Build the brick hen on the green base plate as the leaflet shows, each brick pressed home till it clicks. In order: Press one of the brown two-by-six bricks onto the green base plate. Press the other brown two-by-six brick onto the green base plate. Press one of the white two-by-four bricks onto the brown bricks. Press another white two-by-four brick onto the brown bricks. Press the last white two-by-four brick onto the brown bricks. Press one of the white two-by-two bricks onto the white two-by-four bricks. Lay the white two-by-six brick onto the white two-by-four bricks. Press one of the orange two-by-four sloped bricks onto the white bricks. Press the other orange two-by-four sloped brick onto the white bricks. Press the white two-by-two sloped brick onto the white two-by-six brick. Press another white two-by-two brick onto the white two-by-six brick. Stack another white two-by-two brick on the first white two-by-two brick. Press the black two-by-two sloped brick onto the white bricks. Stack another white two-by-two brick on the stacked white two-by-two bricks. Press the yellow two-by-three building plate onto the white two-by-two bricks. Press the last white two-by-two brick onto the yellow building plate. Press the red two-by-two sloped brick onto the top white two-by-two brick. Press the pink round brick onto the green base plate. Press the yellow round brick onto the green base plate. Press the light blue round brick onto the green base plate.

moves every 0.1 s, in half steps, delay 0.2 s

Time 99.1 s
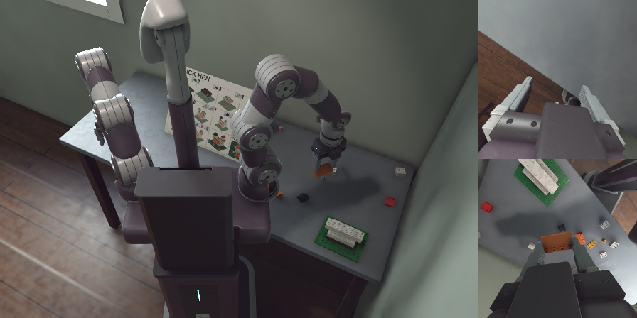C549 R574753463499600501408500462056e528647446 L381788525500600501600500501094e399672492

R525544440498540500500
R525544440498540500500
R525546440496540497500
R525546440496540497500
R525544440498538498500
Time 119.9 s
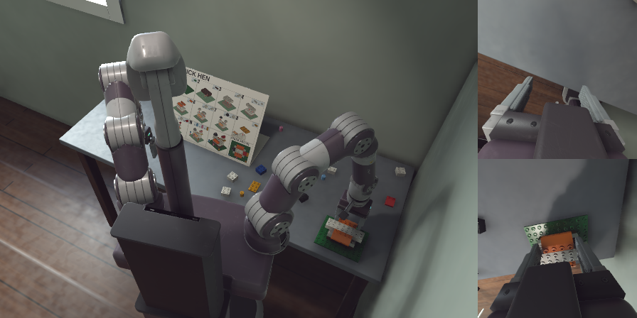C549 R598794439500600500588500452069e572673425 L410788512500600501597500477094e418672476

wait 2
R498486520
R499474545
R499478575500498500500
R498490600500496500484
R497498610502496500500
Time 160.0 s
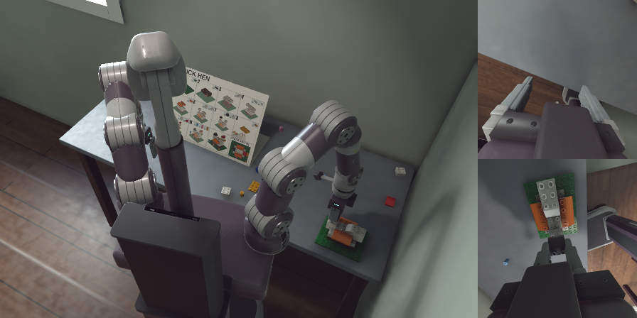C549 R583782438500600500453500412030e559662421 L410788512500600501597500477094e418672476

hold
R496506499
R494514501
R496516501
R500514500
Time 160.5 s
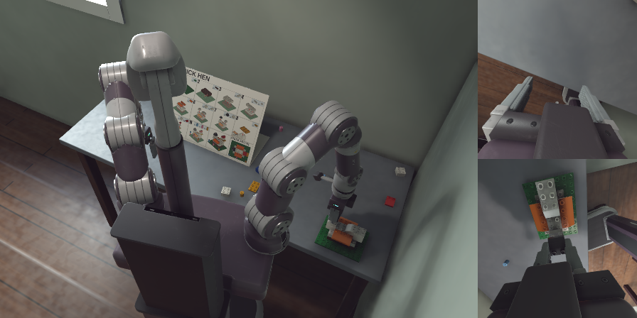C549 R583783438500600500453500412030e559662422 L410788512500600501597500477094e418672476

R500510498
R500508498
hold
R500500502
R496498501
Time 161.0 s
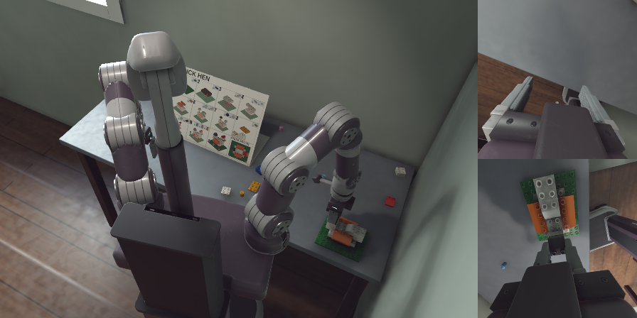C549 R583787439500600500453500411030e561664423 L410788512500600501597500477094e418672476

hold
R497500495
R499500494
R501500494
R505500497
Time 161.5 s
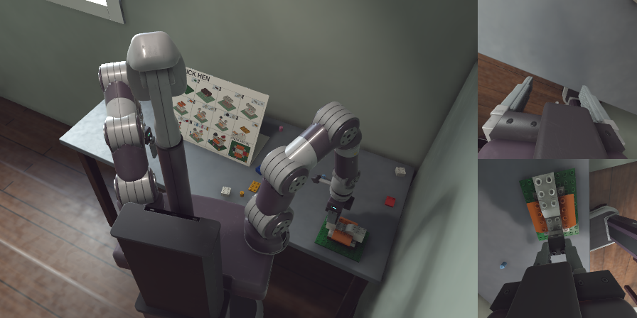C549 R583787439500600500454500411030e561665424 L410788512500600501597500477094e418672476

R502504500
R500510502
R498512500
R498514500
hold
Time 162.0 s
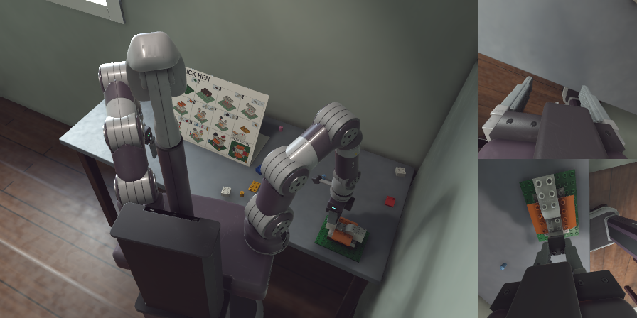C549 R583787438500600500453500411030e562665424 L410788512500600501597500477094e418672476

hold
R498506500
R498502500
R498500500
R498498500
hold
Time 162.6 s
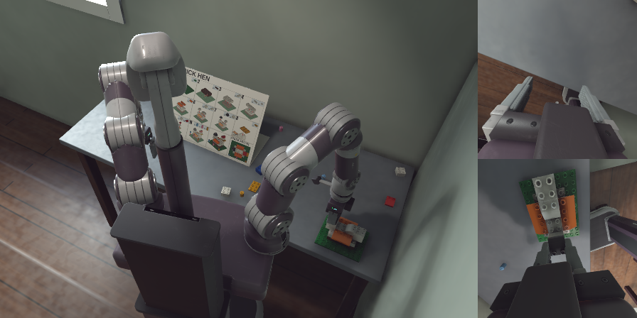C549 R583788439500600500453500411030e562665424 L410788512500600501597500477094e418672476

hold
hold
R498498498500500500513
hold
hold
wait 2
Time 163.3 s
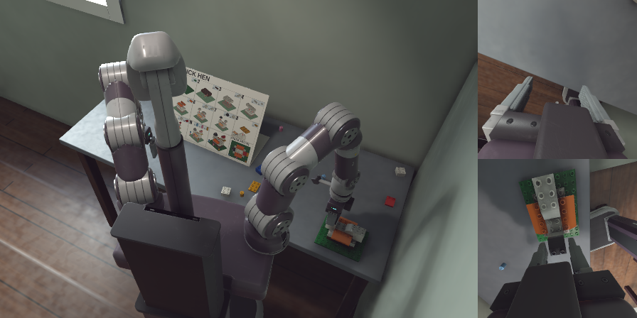C549 R583788439500600500453500411043e562665424 L410788512500600501597500477094e418672476

hold
R490476508
R477458522
R451464547500496500500
R428484569500494500510
R416500578502492502500
R412506578502492502500
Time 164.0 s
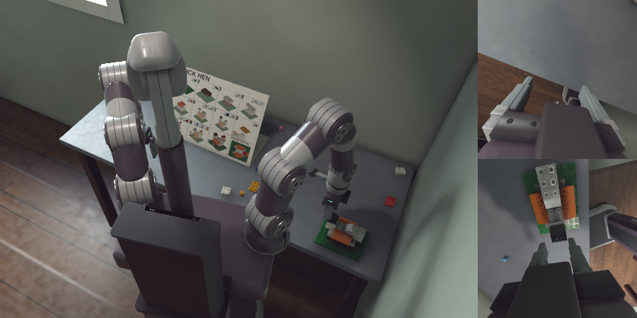C549 R578782444501600500454500411043e555661425 L410788512500600501597500477094e418672476

R409508573502492502500
R404508566502492502500
R399512561502492502500
R398514556502492502500
R394516549504492503500
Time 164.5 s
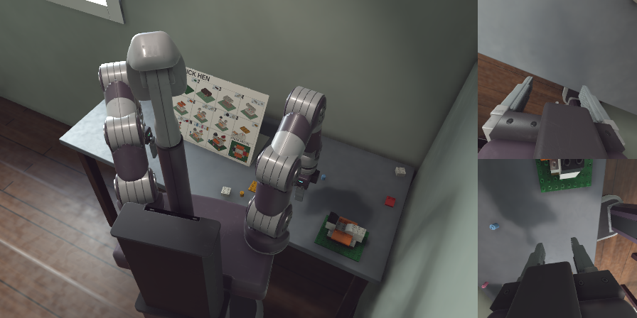C549 R555783463501600499461499408053e543662437 L410788512500600501597500477094e418672476

R391516543504492503500
R389518534502492502500
R388522528502492502500
R388522519502492502500
R385524513501492504500
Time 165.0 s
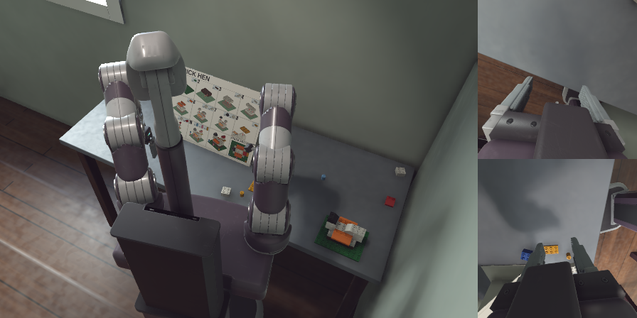C549 R528788475501600499467499406053e526667447 L410788512500600501597500477094e418672476

R388524507501492504500
R395526505502492502500
R413530504502494502500
R436532503
R467522499
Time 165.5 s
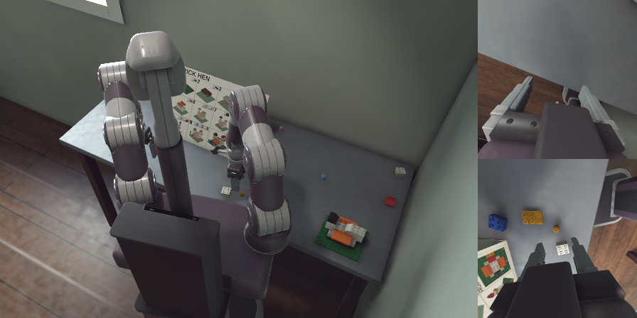C549 R499794479501600499474500404053e508673451 L410788512500600501597500477094e418672476

R488508498
hold
R500498498
hold
hold
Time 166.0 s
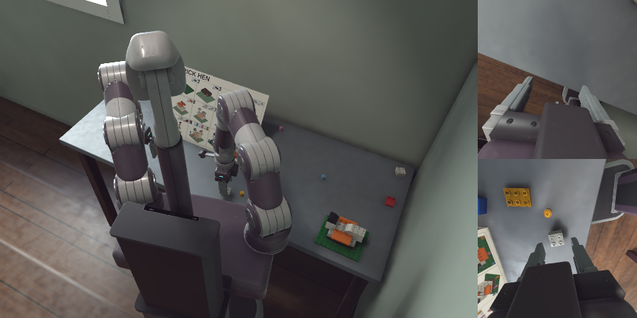C549 R490799479500600500475500403053e502678453 L410788512500600501597500477094e418672476

R502498498
hold
R502498498
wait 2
R500516500500498500500
R498532502500496500500
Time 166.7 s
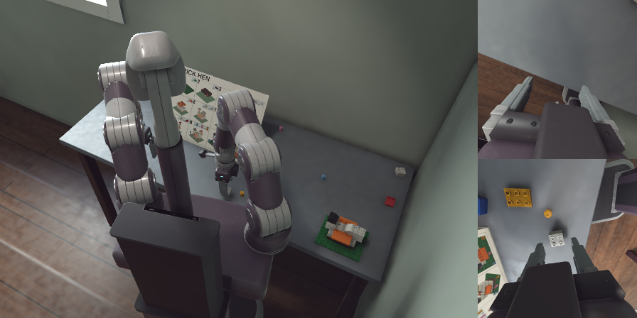C549 R491799479500600500475500403053e502678453 L410788512500600501597500477094e418672476

R498536502
R500528500
R502522498
R503516496
R500510498
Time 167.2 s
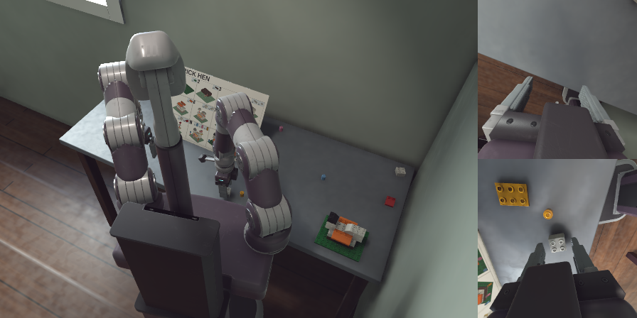C549 R490806480500600499477500403053e501683456 L410788512500600501597500477094e418672476

R500504498
hold
hold
R500500498500500500460
R500500498500500500460
